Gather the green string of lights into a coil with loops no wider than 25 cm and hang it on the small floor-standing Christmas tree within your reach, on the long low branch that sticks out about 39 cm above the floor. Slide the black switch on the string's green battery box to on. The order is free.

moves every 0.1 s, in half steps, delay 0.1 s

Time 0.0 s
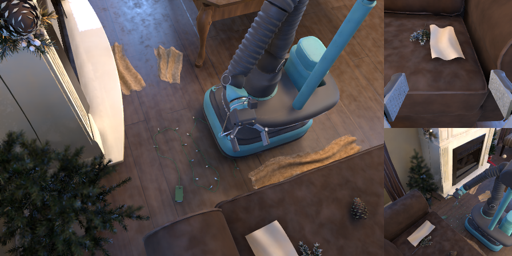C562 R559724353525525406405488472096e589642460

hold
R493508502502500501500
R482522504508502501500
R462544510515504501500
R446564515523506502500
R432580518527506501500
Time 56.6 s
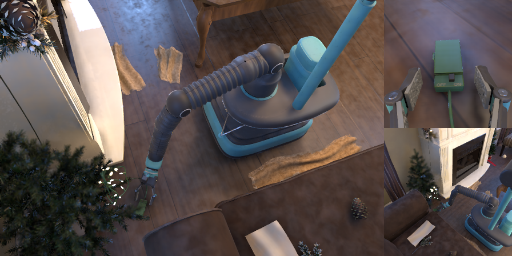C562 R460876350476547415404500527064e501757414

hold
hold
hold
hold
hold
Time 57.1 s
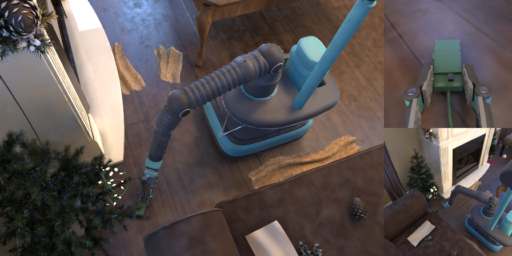C562 R460876350476547415404500527036e501757414

hold
hold
R503492514
R508480531
R513464553
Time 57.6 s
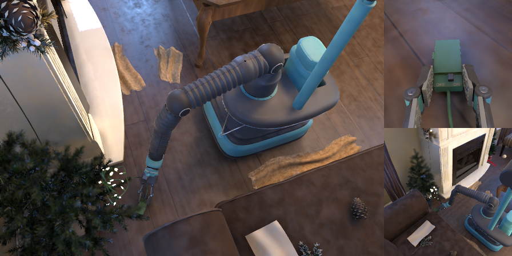C562 R461875353476547415404500528036e500755415

R520452569
R523434566500502500500
R527420550500506500500
R527406527500508500500
R528398510500510500500
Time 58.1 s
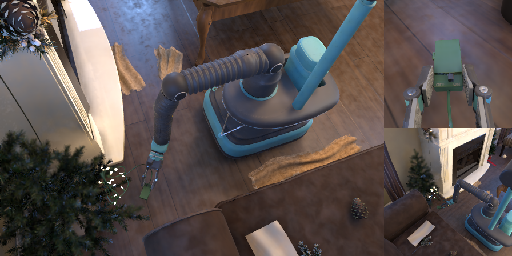C562 R467857367472548417405500531036e497734421

R527392501498510499500
R530390500498510499500
R528390499500510500500
R526390499500510500500
R518390498498510499500
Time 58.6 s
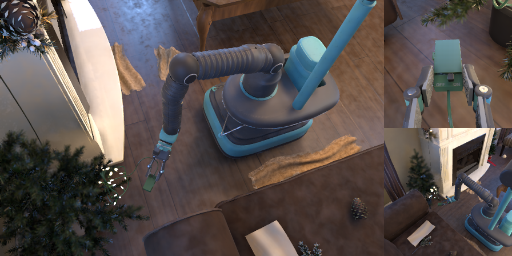C562 R474829367464548420409500540036e507705420

R509390499498510499500
R492390497500510500500
R480390497500512500500
R474390497500512500500
R472390496499512502500
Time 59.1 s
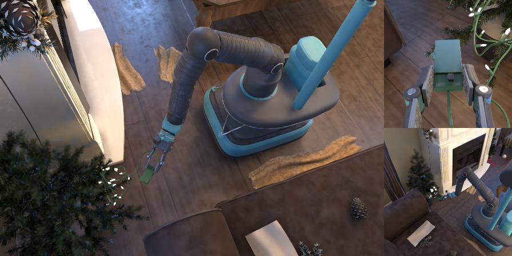C562 R472800366457547423413500549037e522680425

R472390496500510500500
R469392497500510500500
R466400494500510500500
R459414490499510502500
R445442480
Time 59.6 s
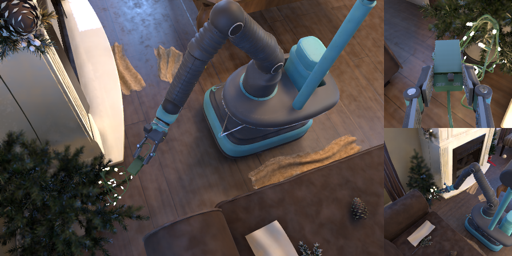C562 R462772365449547428418500558036e537664432

R433470474500504500500
R426490469
R422494468
R427502467498500499500
R432504469496500499500
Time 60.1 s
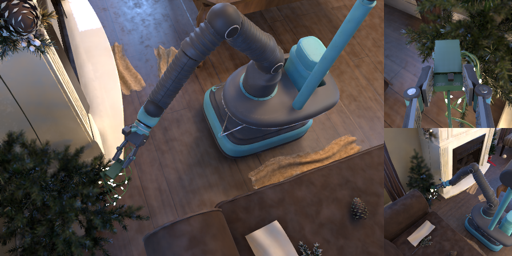C562 R445770357449548428419501558036e530670430

R441504470496500499500
R444504472497500497500
R448506473497500497500
R449508475495500496500
R459512479495500496500
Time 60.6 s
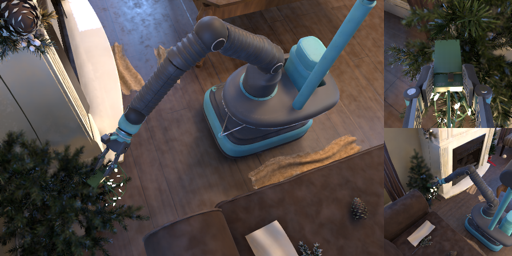C562 R429772349451547427419506558036e522679426

R467514484497500497500
R480518491497500497500
R491520497
R496518499
R498512499
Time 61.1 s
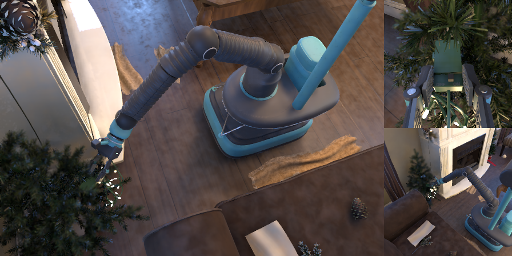C562 R425776347452547426419508558036e517685424

hold
R502500501
hold
hold
hold
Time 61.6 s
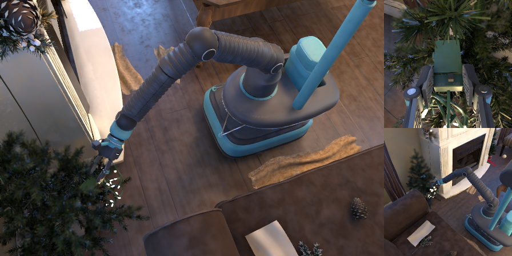C562 R425777347452547426419508558036e517686424

R500500500501500498520
hold
hold
hold
hold
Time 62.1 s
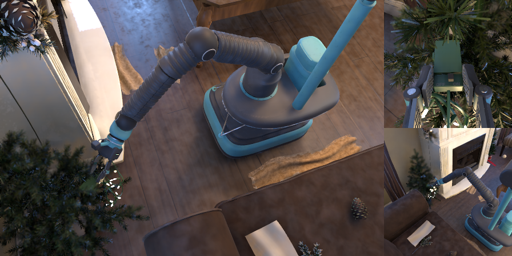C562 R425777347452547426419509558046e517686424

hold
hold
hold
hold
hold
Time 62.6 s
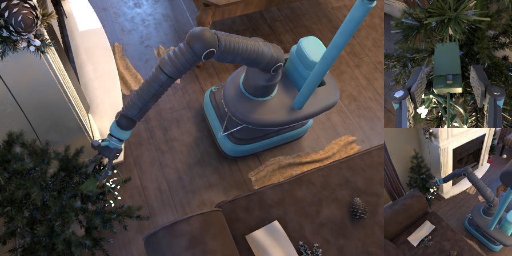C562 R425777347452547426419509558057e517686424

hold
R499498502
R502494505
R507488511
R514480520
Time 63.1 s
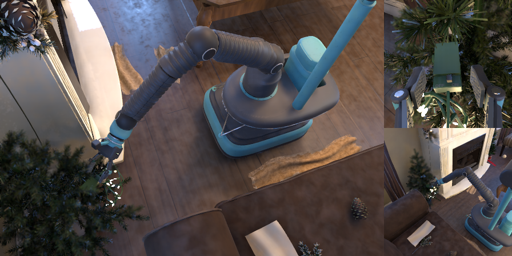C562 R426776348452547426419509558057e518684425

R520474533
R530472547
R541472564
R550474575497500501500
R553478583494500504500
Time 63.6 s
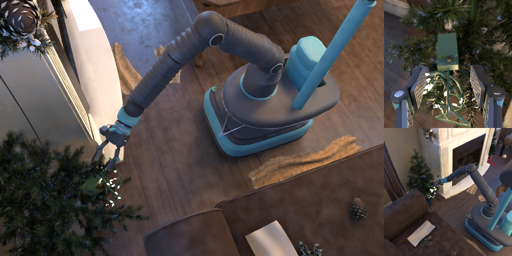C562 R435769362452546426419509558057e525673433

R552484580490498509500
R550488575486496516500
R545492569482496521500
R540490565478496526500
R534492555479498522500
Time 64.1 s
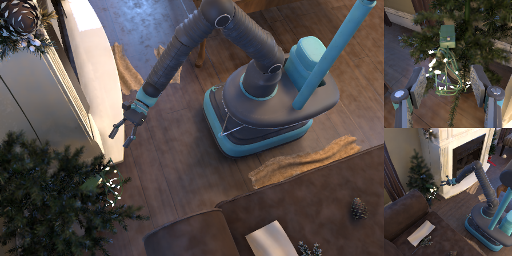C562 R447766381448528420417503556057e527667443

R524496539483498517500
R513500522490498511500
R505500510
hold
R500500500
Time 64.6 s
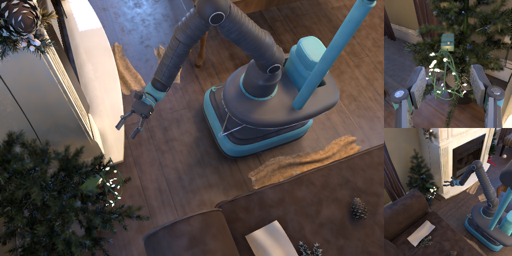C562 R451765387446517417416501555057e525669446

hold
hold
hold
hold
hold
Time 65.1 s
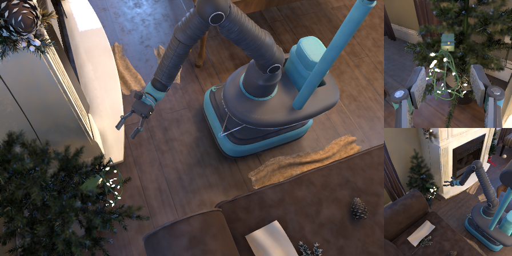C562 R451765387446517417416501555057e525669446

hold
hold
hold
hold
hold
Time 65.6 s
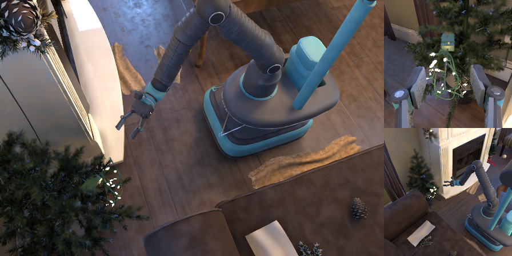C562 R451765387446517417416501555057e525669446

hold
hold
hold
hold
hold
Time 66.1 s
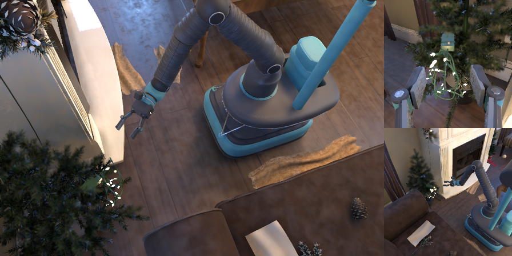C562 R451765387446517417416501555057e525669446

done
